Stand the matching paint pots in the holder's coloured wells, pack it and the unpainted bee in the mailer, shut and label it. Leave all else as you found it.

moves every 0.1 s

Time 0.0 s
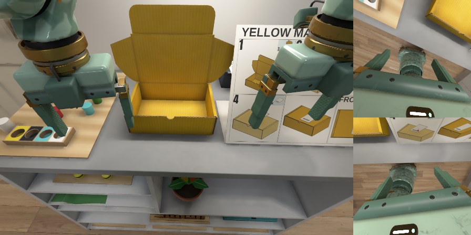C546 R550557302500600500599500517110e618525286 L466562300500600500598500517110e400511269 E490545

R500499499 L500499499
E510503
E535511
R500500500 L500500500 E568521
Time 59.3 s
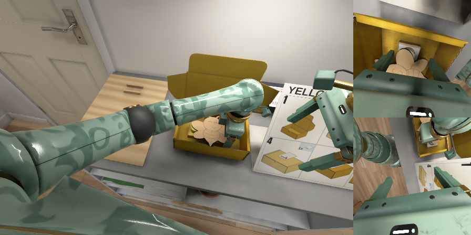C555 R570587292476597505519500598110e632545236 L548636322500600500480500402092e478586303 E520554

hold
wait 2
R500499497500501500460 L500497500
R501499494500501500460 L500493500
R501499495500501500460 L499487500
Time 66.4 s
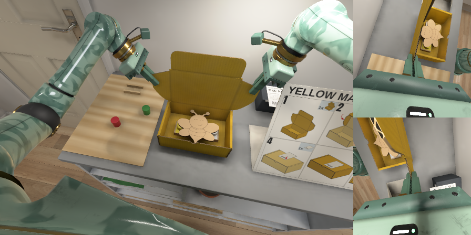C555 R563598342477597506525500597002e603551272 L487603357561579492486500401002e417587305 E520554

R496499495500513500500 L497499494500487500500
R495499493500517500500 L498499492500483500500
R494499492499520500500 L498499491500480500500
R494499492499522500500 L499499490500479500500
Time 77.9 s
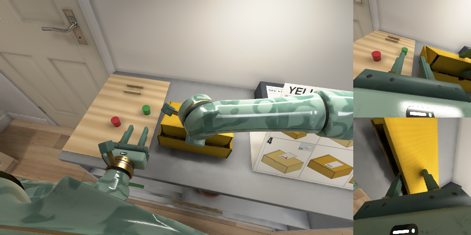C555 R519619321509589545519454587054e583553282 L473616319516521596599496484038e392595264 E520554

R500502499
hold
R500501500
hold
R500501498497500500511
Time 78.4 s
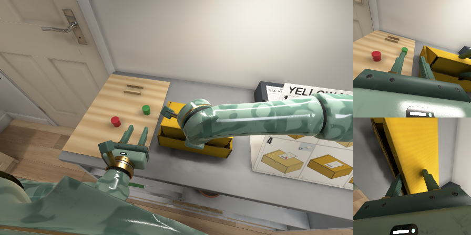C555 R519620321510588547519452586054e583553281 L473616319516521596599496484038e392595264 E520554

R499500496492500501500
R499499494489500502514
R499499494489500502500
R499500494490500502500
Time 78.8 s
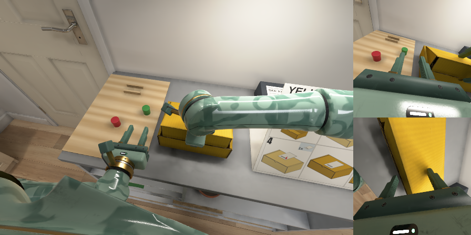C555 R519620319508593535520464591076e583552281 L473616319516521596599496484038e392595264 E520554

R498502495492500502500
R499505496494500501500
R499507496494500501500
R499507496494500501503
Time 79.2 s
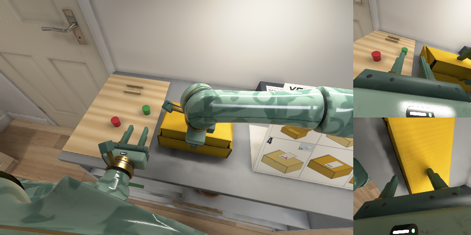C555 R518621317506596526520474594077e583553281 L473616319516521596599496484038e392595264 E520554

R499507496494500502500
R499506497495500501500
R499507497496500501500
R499507497497500501500
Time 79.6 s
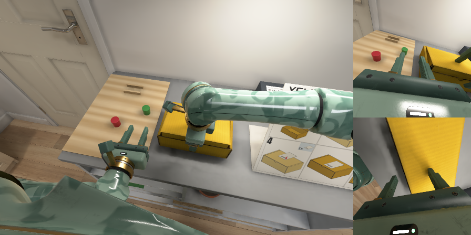C555 R518624316505598519521480596081e582555281 L473616319516521596599496484038e392595264 E520554

R499507497
R500507498498500500500
R500507498
R500507498
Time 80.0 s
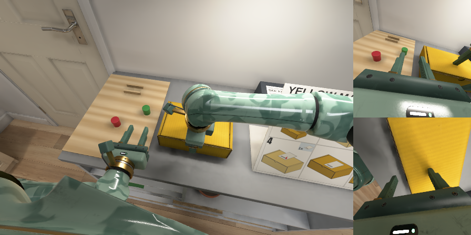C555 R518626316504598517521482596080e582557281 L473616319516521596599496484038e392595264 E520554

R500507498
R500507499
R500506499
R500499500
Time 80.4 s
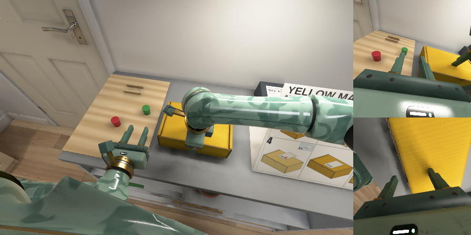C555 R518628316504598518521482596080e582558281 L473616319516521596599496484038e392595264 E520554

hold
hold
R500500499
hold
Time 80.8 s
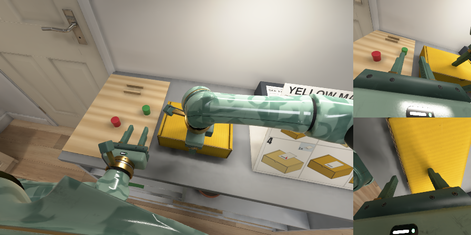C555 R518628316504598517521483596080e582557281 L473616319516521596599496484038e392595264 E520554

hold
R500494499 L501499504499503502500
R501488498500500500497 L503498509497506505500
R505482495500500500497 L506497516495510510500
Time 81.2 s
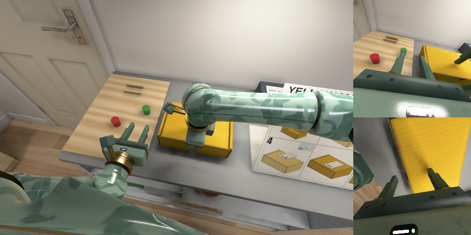C555 R518624315504598517521483596077e582556281 L474616322521525595598501478038e391593266 E520554

R509479490500500500494 L508497521493515514500
R516476483 L510495528491520517500
R522476476500500500493 L511495531490522520500
R528480469 L511495531490523521500
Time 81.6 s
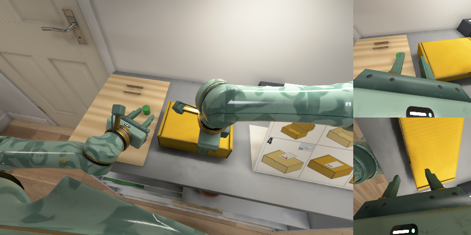C555 R524616309504598517521482596066e591548279 L478615332536541584587518454038e387581281 E520554

R532484464499500500492 L509495530489524521500
R533486462 L507496525488524521500
R534486462499500500493 L505497519489523521500
R534486462 L504498513489524521500
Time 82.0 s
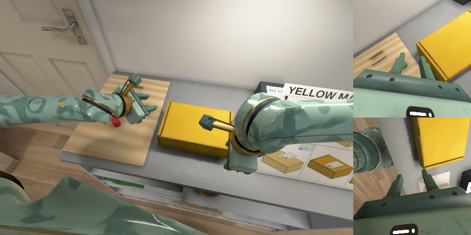C555 R540608291503598517521483596051e607542270 L482613344545567559553533422038e386567293 E520554

R533487463499500499495 L503499508489524521500
R529488467 L501500505489524521500
R524490473e523495474 L500501502489524521500e518489524
R517493482 L499501502488524521500
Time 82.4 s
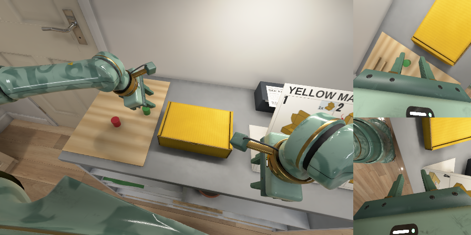C555 R551604279503599517521483596046e619537259 L482613346537587532511530405038e392561303 E520554

R511496488 L499500502488524521500
R505499494 L499500502489524521500
L498499503490523521500
L497499503491521519500
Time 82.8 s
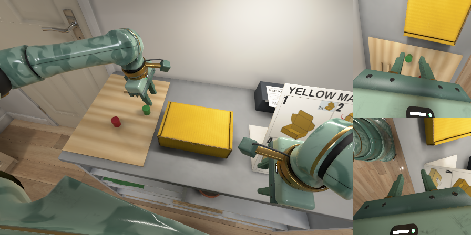C555 R553603277504599516521483596046e621537255 L481613348516598509471513405038e404559313 E520554

L497499502492518516500
R500499500 L498500501494513512500
L499500501496508508500
hold
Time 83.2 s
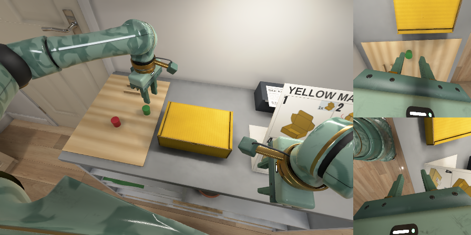C555 R553603277504599516521483596046e621537255 L481613348502600500455501411038e413557319 E520554

L499499500500501502500
hold
hold
hold
hold
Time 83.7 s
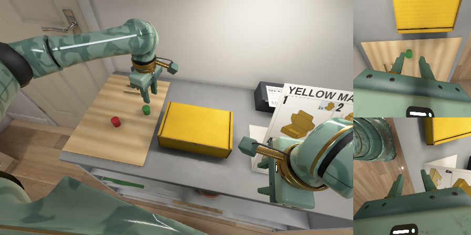C555 R553603277504599516521483596046e621537255 L480613349500600500454500411038e414557319 E520554

B500500496
B499501485
B499502469
B498502454
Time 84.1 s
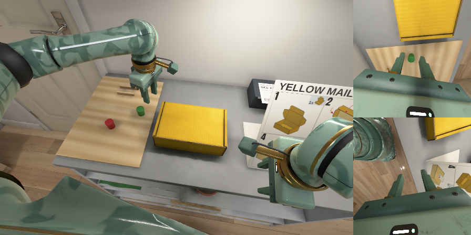C555 R553603277504599516521483596046e621537257 L480613349500600500454500411038e412557318 E520554

B498503442
B497503435
B497503431
B497504431
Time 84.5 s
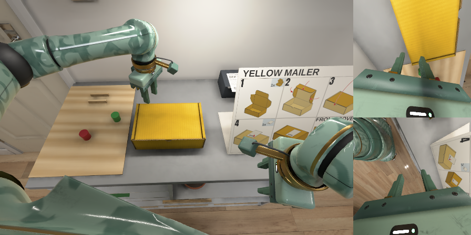C555 R553603277504599516521483596046e621537258 L480613349500600500454500411038e411557317 E520554

B497504436
B498503444
B499502457
B499501473
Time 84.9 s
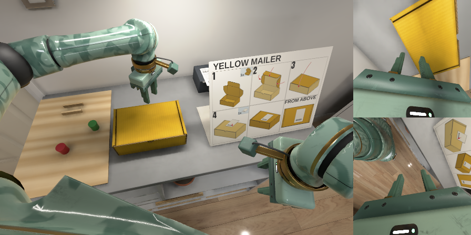C555 R553603277504599516521483596046e621537256 L480613349500600500454500411038e412557319 E520554

L500500500 B499500488
hold
hold
hold
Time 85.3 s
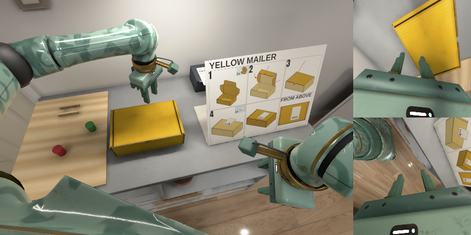C555 R553603277504599516521483596046e621537255 L481613349500600500454500411038e414557319 E520554

hold
hold
L502500502502502498500
L504501505504504495500
L507501509507507491500
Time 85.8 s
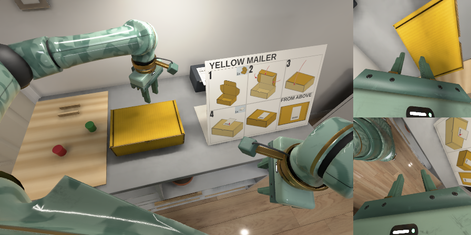C555 R553603277504599516521483596046e621537255 L481613350503600502452504413038e413558319 E520554

L510502513510510488500
L514503517514513484500
L517503519516515481500
L517502520517516479500
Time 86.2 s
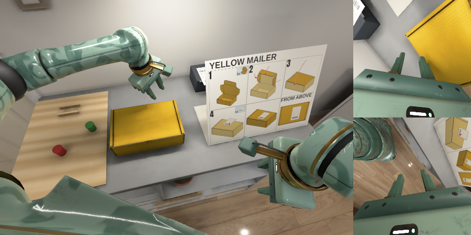C555 R553603277504599516521483596046e621537255 L487614357527595517441530425038e407563314 E520554

L517501520518516479500
L518501520518517479500
L519500519518517479500
L518500519517517478500
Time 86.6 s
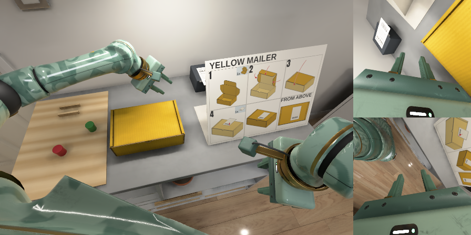C555 R553603277504599516521483596046e621537255 L495615365558576528440564452038e403570308 E520554

L518500518517517478500
L520500518516514481500
L524501517514511484500
L531502516510508488500
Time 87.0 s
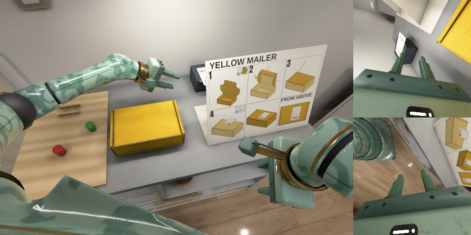C555 R553603277504599516521483596046e622537255 L504615372582550527453586481038e408580306 E520554

L536504514506505492500
L537504512503503496500
L534504510
L526503507
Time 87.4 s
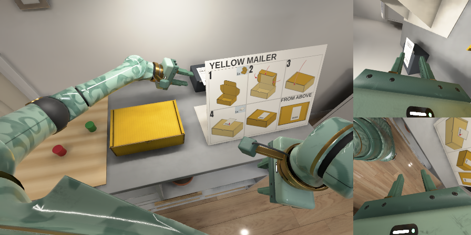C555 R553603277504599516521483596046e621537255 L518617378587543525459590488038e424586309 E520554

L517502504
L508501502
hold
hold
hold
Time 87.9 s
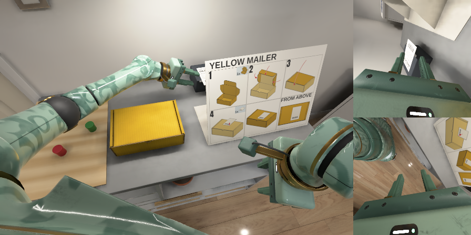C555 R553603277504599516521483596046e621537255 L523618379587543525459590488038e428586310 E520554

L506504498501499499500
L512509497
L516514498
L518516500500499500500
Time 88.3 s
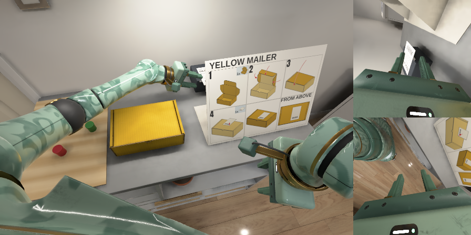C555 R553603277504599516521483596046e621537255 L527621379587542526460591488038e432588310 E520554

L519513503
L519507505
L516503505
L512502503
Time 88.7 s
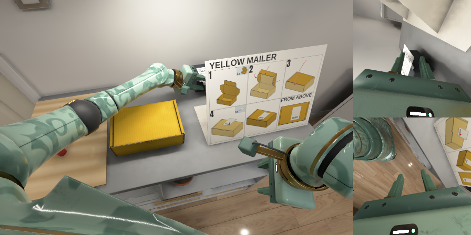C555 R553603277504599516521483596046e621537255 L535625380587542527460591488038e442589310 E520554

L506501501
L501499500500500500462
L500496500
L500495500
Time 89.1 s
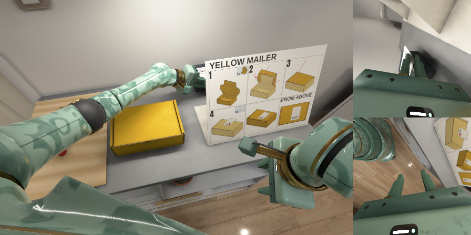C555 R553603277504599516521483596046e621537255 L537625381587541527460591488001e444589311 E520554

L499498500
hold
L499498500
L499494501
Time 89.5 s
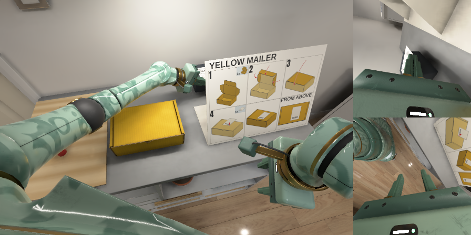C555 R553603277504599516521483596046e621537255 L537624381587542526460591488000e444588311 E520554

L498489501
L498486502e491492506
L497481502
L497476502
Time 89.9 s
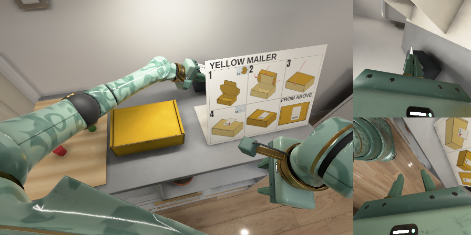C555 R553603277504599516521483596046e621537255 L536618381587542527460591488000e440585313 E520554

L497472502
L496473502
L496474502
L496479501
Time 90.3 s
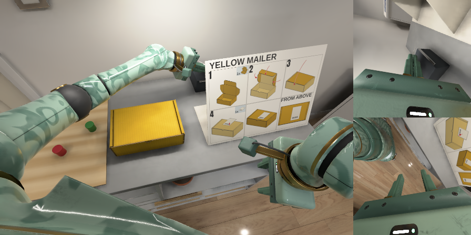C555 R553603277504599516521483596046e621537255 L534607383587542527460591488000e436581316 E520554

L498484500
L499490500
hold
hold
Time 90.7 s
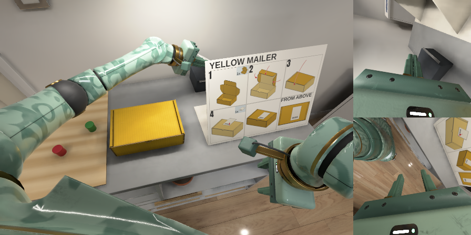C555 R553603277504599516521483596046e621537255 L534602383587542527460591488000e435579317 E520554

hold
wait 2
L500499499
hold
hold
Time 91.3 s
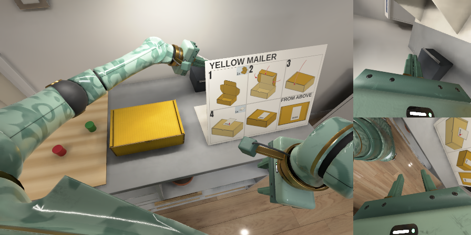C555 R553603277504599516521483596046e621537255 L534602383587542526460591488000e435579317 E520554

L496500495
L491500489501500501500
L485501481502500502500
L479502474502500502500
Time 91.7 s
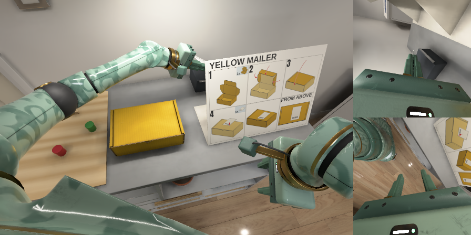C555 R553603277504599516521483596046e621537255 L529603377586543527458590490000e428579315 E520554

L473502466503500503500e457496487
L469503461503500503500
L467503458503500503500
L468503458503500503500
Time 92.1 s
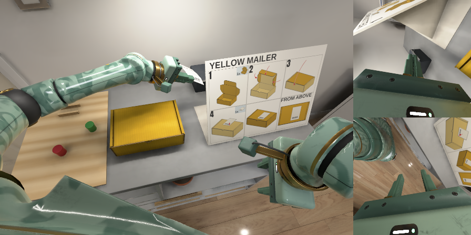C555 R553603277504599516521483596046e622537255 L516604361584545530454589493000e410578308 E520554

L468503458503500504500
L467503457503500504500
L467504458504500503500
L467504458504500503500
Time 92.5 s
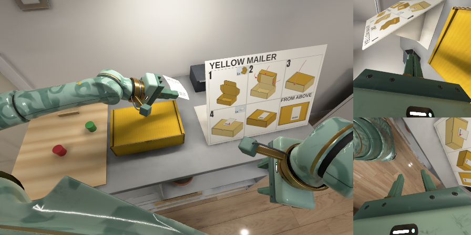C555 R553603277504599516521483596046e621537255 L503606345581548533450587497000e393574297 E520554

L468504459503500504500
L468505460502500505500
L471508465500500506500
L474511470498500508500
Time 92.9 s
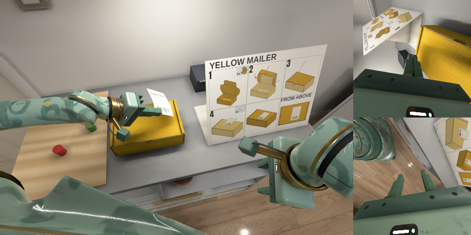C555 R553603277504599516521483596046e622537255 L489609327577554535443582499000e380564286 E520554

L478514479496499510500
L481517486494499513500
L486516492492498515500
L490513495492498516500
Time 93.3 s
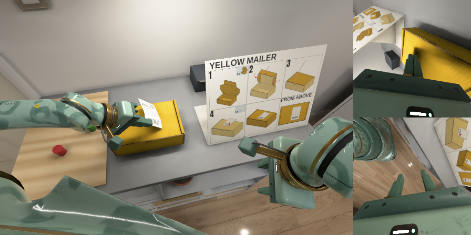C555 R553603277504599516521483596046e621537255 L481615322564570531429569490000e378559285 E520554

L494510497492498517500
L497507499492499517500
L498505499492499517500
L498504499492499517500
